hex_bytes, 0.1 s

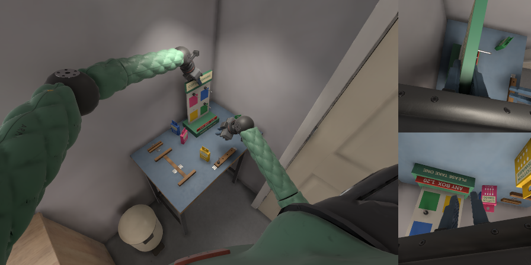R 109 771 665, -47 75 47, -40 29 -87, 22. L -6 588 869, 36 87 34, 68 0 -74, 15. Base. Head -23 49. Camera 1693, 0 76 65, 100 0 0

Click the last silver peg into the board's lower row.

8699077C97528AD7FFCD5800800800800800800FFF800800800800800
